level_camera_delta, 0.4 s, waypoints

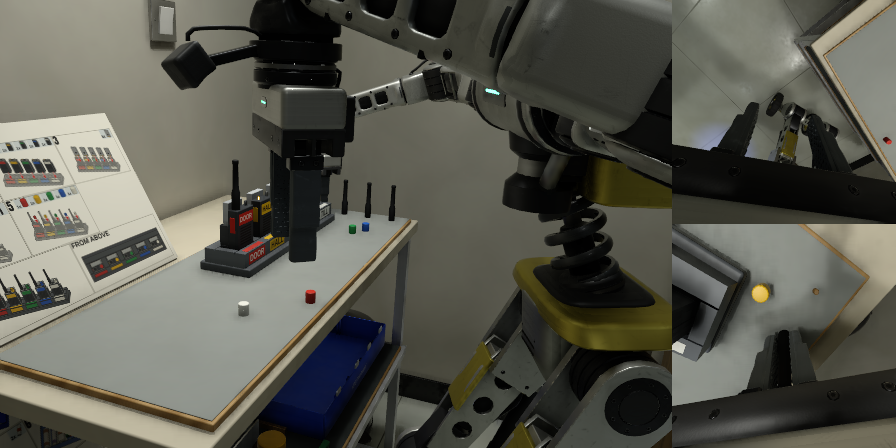R -23 339 1366, -1 100 0, -41 0 91, 14. L -31 141 447, 0 100 0, -32 0 95, 54. Base. Camera 1180, 1 28 96, 100 -4 0

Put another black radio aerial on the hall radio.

R494443481500480499486
